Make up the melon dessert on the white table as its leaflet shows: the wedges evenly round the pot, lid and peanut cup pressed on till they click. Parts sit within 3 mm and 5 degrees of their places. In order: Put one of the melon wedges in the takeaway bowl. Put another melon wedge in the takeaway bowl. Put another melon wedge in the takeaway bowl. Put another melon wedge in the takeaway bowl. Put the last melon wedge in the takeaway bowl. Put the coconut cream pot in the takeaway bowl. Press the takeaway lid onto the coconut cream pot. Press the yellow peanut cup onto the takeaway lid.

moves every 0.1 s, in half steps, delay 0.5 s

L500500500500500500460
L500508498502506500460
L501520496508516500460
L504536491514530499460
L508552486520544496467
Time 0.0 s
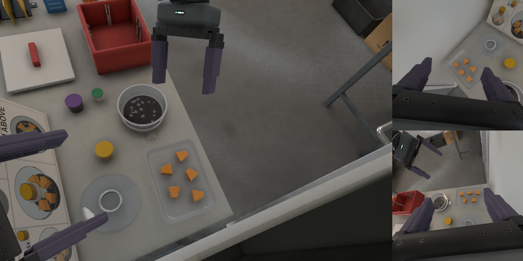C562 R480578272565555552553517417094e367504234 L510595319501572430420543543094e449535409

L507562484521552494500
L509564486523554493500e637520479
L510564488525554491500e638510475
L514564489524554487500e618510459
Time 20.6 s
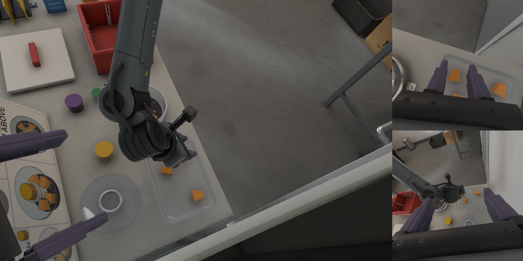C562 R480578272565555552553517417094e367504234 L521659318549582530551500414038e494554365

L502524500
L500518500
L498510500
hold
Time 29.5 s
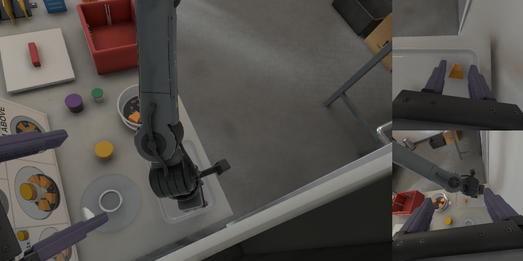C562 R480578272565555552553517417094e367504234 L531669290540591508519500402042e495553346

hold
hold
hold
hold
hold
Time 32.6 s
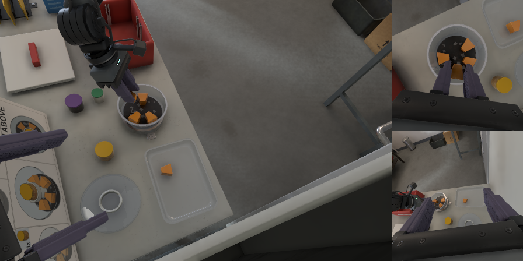C562 R480578272565555552553517417094e367504234 L482652350540591491478500402026e502544398

L500540500
L500542500
L500534500
L500522500
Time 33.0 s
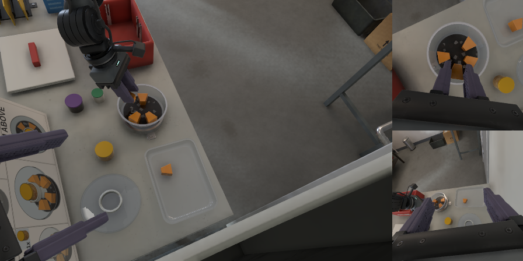C562 R480578272565555552553517417094e367504234 L482654350540591491478500402026e502544397

L500510500
hold
hold
L500500500500500500510
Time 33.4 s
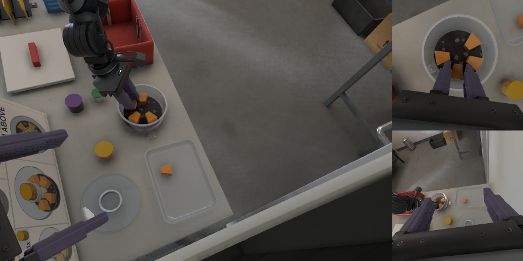C562 R480578272565555552553517417094e367504234 L482662350540591491478500402026e498546395

L500500500500500500505
hold
hold
hold
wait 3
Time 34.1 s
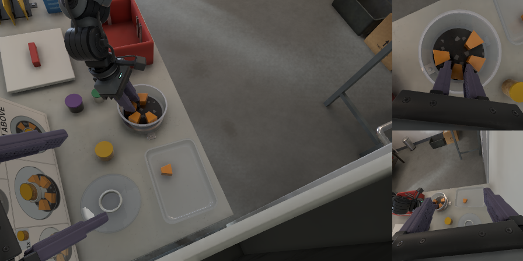C562 R480578272565555552553517417094e367504234 L482663350540591491478500402026e497547395

L500480500
L502462498500504500500
L509454486500522498500
L517454470499542496507
L523470459497556496500
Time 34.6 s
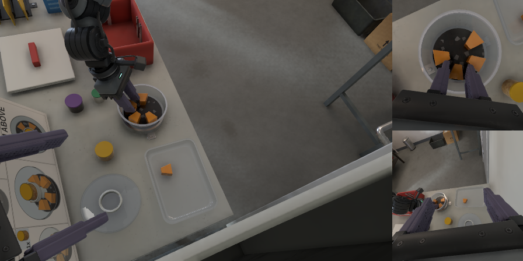C562 R480578272565555552553517417094e367504234 L482663350540591491478500402031e497547395

L524490457497564496500
L522498457497566494500
L520500455495564497500
L518500456496564499500
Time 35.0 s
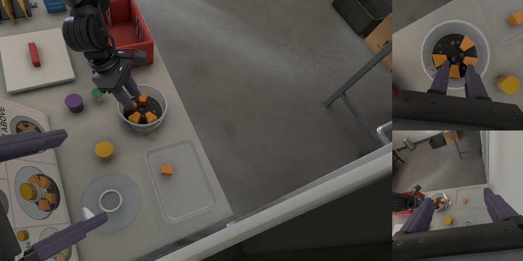C562 R480578272565555552553517417094e367504234 L484654347539591485463500407031e506543396

L520500457496566499500
L519500460496566499500
L519498460496564499500
L519498460496564499500
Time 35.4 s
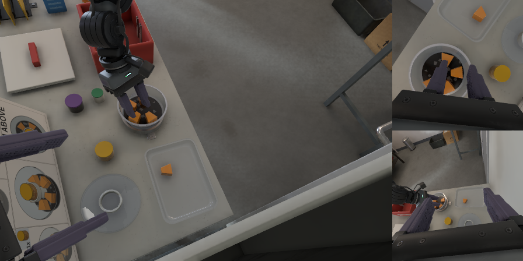C562 R480578272565555552553517417094e367504234 L489652336527589463420500440038e518539392

L519500460496566501500
L517500462496566501500
L517498464496564503500
L518500466496564503500
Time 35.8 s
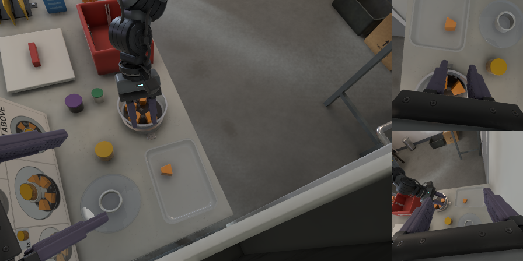C562 R480578272565555552553517417094e367504234 L493652327507587452401500486038e529534386

L518500466496564503500
L518500466496564503500
L518498466496566503500
L518498466499566504500
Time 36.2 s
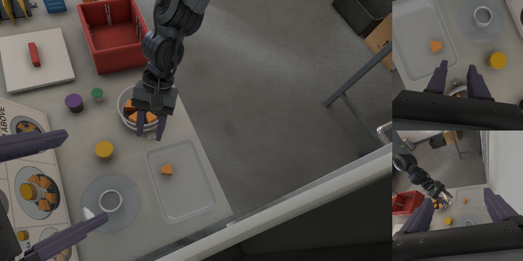C562 R480578272565555552553517417094e367504234 L496652320485586451404500529038e538528378

L518502468499564504500
L517514470499562504500e491506402
L515524475499558504500e476510388
L514530479500538502500e466516411
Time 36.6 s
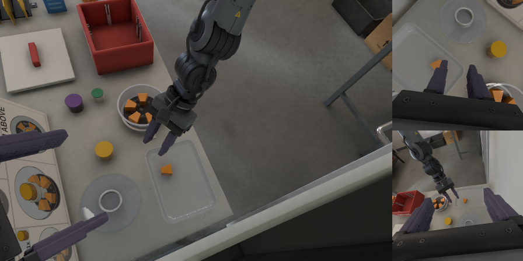C562 R480578272565555552553517417094e367504234 L501652312459584464435501576038e543525367

L508532488500518500500e465522448
L500524500
hold
hold
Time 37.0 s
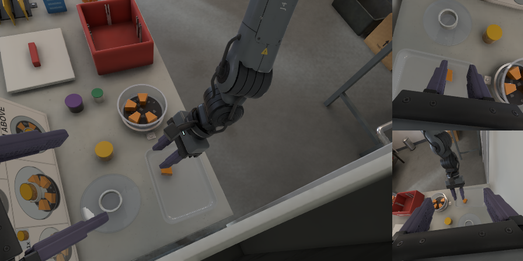C562 R480578272565555552553517417094e367504234 L504655306446582482470501595038e541525347

hold
L500512500
L500526500
L498532500
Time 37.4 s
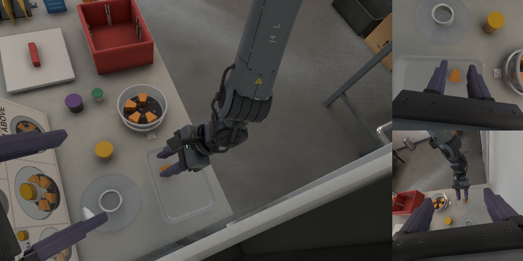C562 R480578272565555552553517417094e367504234 L505659305444582487478501598038e536528340

L498532500
L500526500
L500520500
hold
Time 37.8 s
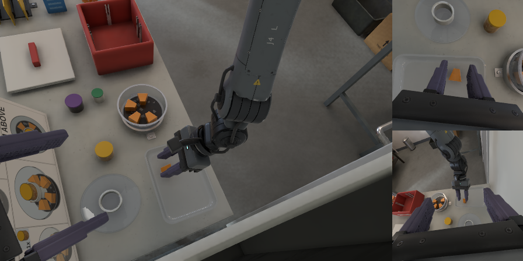C562 R480578272565555552553517417094e367504234 L505662305444582487478501598038e534531340

hold
hold
L500500500500500500482
hold
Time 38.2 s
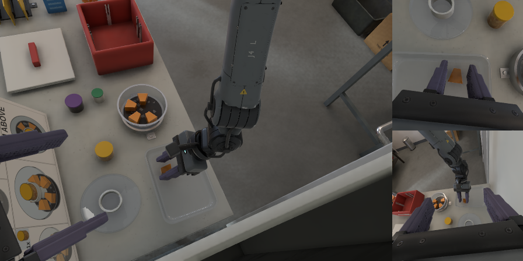C562 R480578272565555552553517417094e367504234 L505668305444582487478500598038e526537338

hold
hold
hold
hold
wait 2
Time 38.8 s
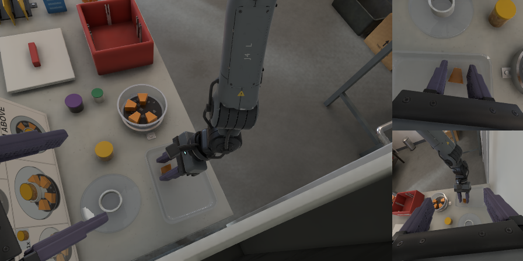C562 R480578272565555552553517417094e367504234 L505668305444582487478501597038e526537338

L502482500
L500460500e555454501
L503432506e579430509
L497414517
L488422545500496502500
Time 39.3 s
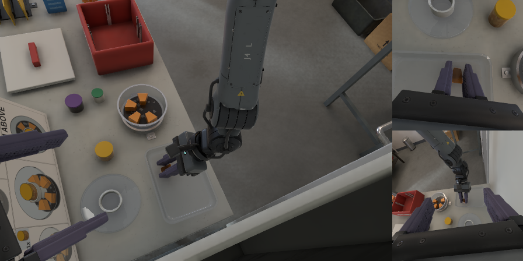C562 R480578272565555552553517417094e367504234 L505668305444582487478500597023e526537338

L480444573500492502500
L474472595500488502500
L473490603500488502500
L474500605500488500500
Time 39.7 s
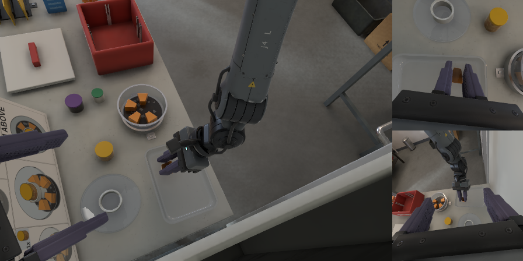C562 R480578272565555552553517417094e367504234 L505657306445582487478501597023e541523341

L475502603500488500500
L475502601500488502500
L477506590500490502500
L485518560500494500500
